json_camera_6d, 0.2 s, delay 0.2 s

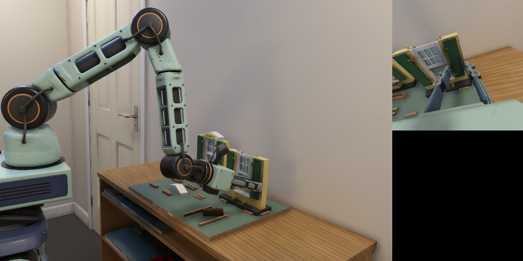R 165 163 1021, 76 26 59, 57 17 -81, 40. Base. Camera 451, 3 -98 -18
{"arm": {"position": [0.165, 0.163, 1.021], "rotation": [0.305, -0.952, 0.016, 0.569, 0.169, -0.805], "gripper": 0.040}, "base": [0.000, 0.000, 0.000]}

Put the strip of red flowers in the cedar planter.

{"arm": {"position": [0.153, 0.156, 1.009], "rotation": [0.316, -0.946, 0.077, 0.577, 0.128, -0.806], "gripper": 0.074}, "base": [0.000, 0.000, 0.000]}
